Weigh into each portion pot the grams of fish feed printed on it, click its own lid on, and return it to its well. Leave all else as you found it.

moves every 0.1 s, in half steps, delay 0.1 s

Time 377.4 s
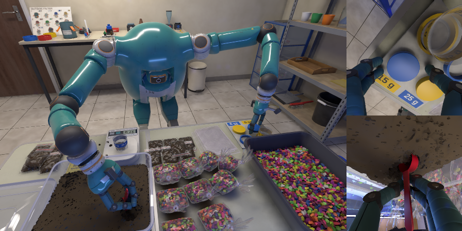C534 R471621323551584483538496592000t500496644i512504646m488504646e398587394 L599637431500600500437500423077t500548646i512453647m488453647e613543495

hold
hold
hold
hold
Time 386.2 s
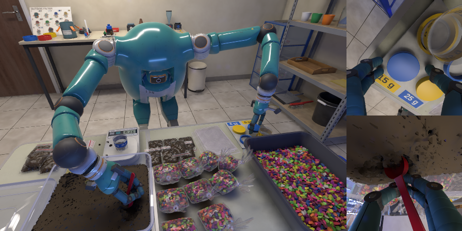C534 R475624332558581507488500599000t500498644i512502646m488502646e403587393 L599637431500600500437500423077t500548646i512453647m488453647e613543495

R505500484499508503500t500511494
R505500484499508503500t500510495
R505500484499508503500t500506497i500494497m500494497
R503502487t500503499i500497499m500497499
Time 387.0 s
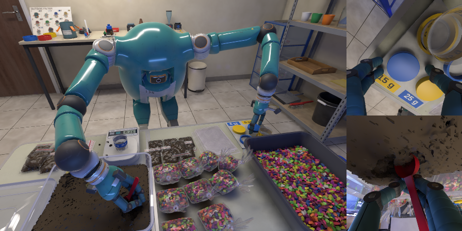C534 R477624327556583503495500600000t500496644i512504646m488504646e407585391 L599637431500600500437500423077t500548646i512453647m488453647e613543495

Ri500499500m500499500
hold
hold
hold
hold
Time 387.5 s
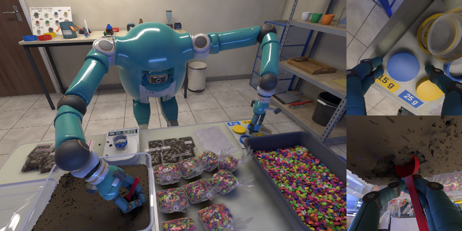C534 R477624327556583503495500600000t500496643i512503646m488503646e407585391 L599637431500600500437500423077t500548646i512453647m488453647e613543495

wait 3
Rm500501500
hold
Rt500499500
hold
Ri500501500
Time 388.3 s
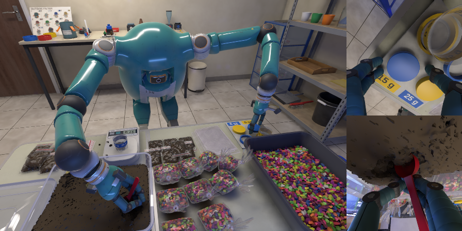C534 R477624327556583503495500600000t500496643i512503646m488504646e407585391 L599637431500600500437500423077t500548646i512453647m488453647e613543495

hold
Ri500501500
hold
hold
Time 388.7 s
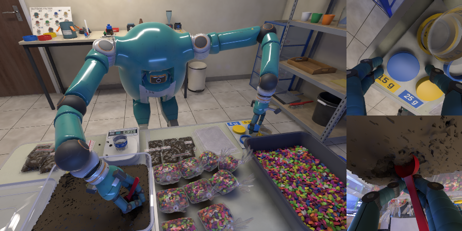C534 R477624327556583503495500600000t500496643i512504646m488504646e407585391 L599637431500600500437500423077t500548646i512453647m488453647e613543495

hold
hold
hold
hold
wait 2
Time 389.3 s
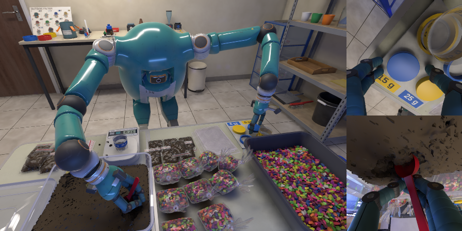C534 R477624327556583503495500600000t500496643i512504646m488504646e407585391 L599637431500600500437500423077t500548646i512453647m488453647e613543495

Rt500499500i500502500m500501500
Rt500491501i500509501m500509501
Rt500483502i500517501m500517501
Rt500481502i500518501m500519501
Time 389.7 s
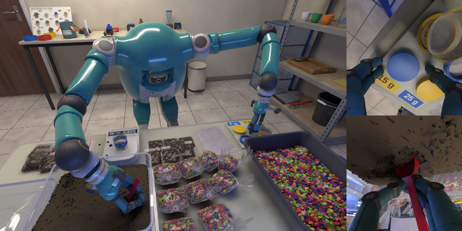C534 R477624327556583503495500600000t500494643i512505646m488505646e407585391 L599637431500600500437500423077t500548646i512453647m488453647e613543495

hold
Rm500507500
Rt500498500i500502500m500502500
hold
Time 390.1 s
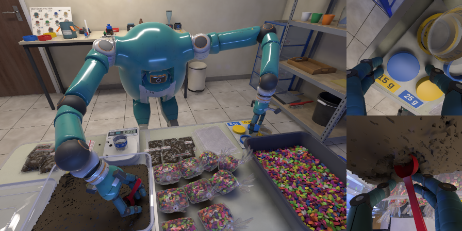C534 R477624327556583503495500600029t500476645i512522647m488523647e407585391 L599637431500600500437500423077t500548646i512453647m488453647e613543495

hold
Rt500501500
R500500500499500503500i500499500m500499500
R498496501
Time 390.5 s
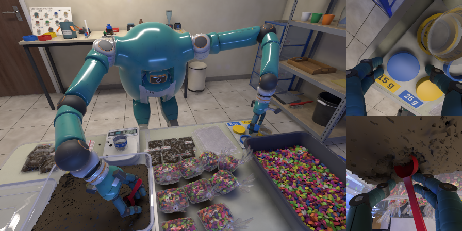C534 R477624327556583503495500600030t500476645i512523647m488523647e407585391 L599637431500600500437500423077t500548646i512453647m488453647e613543495

R497490504497500508500
R496486504496500513500
R496482506495500516500
R496480509496500518500
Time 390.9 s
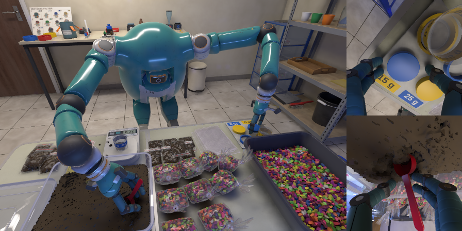C534 R476622327551586501495502600028t500477645i512522647m488522647e407584391 L599637431500600500437500423077t500548646i512453647m488453647e613543495

R494480510496500518500
R494480510496500518500
R495480507494500519500
R497480508494500519500
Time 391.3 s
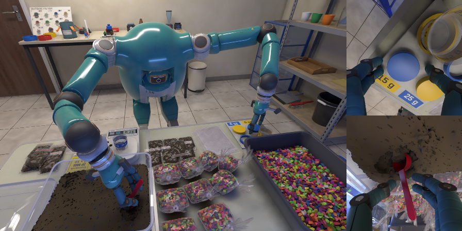C534 R474618329539592497495505600028t500477645i512522647m488522647e406581390 L599637431500600500437500423077t500548646i512453647m488453647e613543495

R497482508494502523500
R499482507492502529500
R505484506491500531500
R507486505490500534500
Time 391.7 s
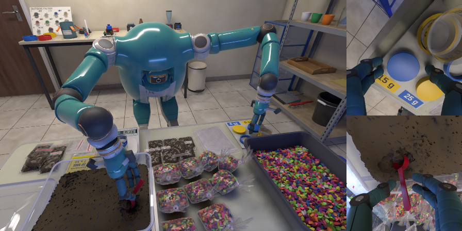C534 R473614331523597492495510599028t500477645i512522647m488522647e408576388 L599637431500600500437500423077t500548646i512453647m488453647e613543495

R507486505489500537500
R507486505488500539500
R509486504488500539500
R509486504489500537500
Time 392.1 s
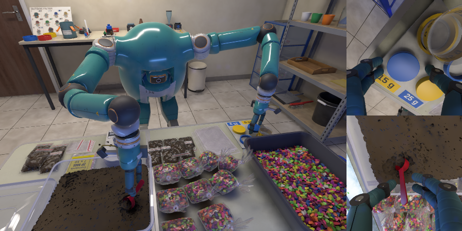C534 R474611332496599484491516598028t500477645i512522647m488522647e417571386 L599637431500600500437500423077t500548646i512453647m488453647e613543495

R506488504489500537500
R506490504489502537500
R506492504491502531500
R506492504493500521500e530482503
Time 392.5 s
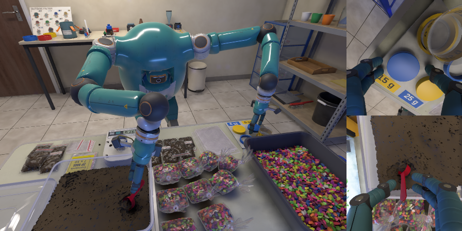C534 R475609332469592476487521597028t500477645i512522647m488522647e429567386 L599637431500600500437500423077t500548646i512453647m488453647e613543495

R501494502496500513500e516482501
R500498500
hold
hold
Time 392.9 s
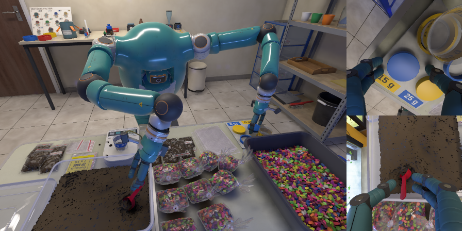C534 R475607333459587473485523596028t500477645i512522647m488522647e433564386 L599637431500600500437500423077t500548646i512453647m488453647e613543495

hold
hold
hold
hold
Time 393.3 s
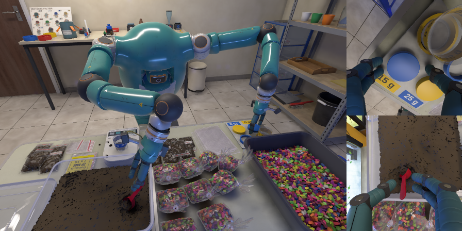C534 R475607333459587473485523596028t500477645i512522647m488522647e434564386 L599637431500600500437500423077t500548646i512453647m488453647e613543495

hold
hold
hold
hold
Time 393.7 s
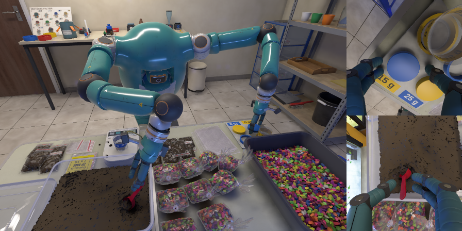C534 R475607333459587473485523596028t500477645i512522647m488522647e434564386 L599637431500600500437500423077t500548646i512453647m488453647e613543495

hold
R502502499501500502500i500499500m500499500
R504504500501500506500t500504499i500496499m500496499
R510506497501500511500t500503500i500496500m500496500
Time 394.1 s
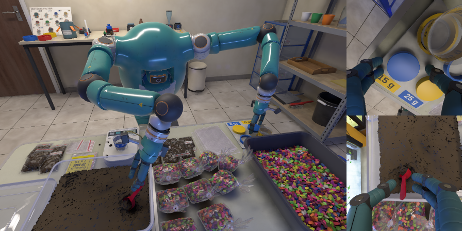C534 R475608332459587473485523596028t500477645i512522647m488522647e434564386 L599637431500600500437500423077t500548646i512453647m488453647e613543495

R512506496500502513500t500503499i500497499m500497499
R514508497501502515500t500507498i500494498m500494498
R513508498501502515500t500501500i500499500m500499500
R510506497502502513500t500504499i500496499m500496499
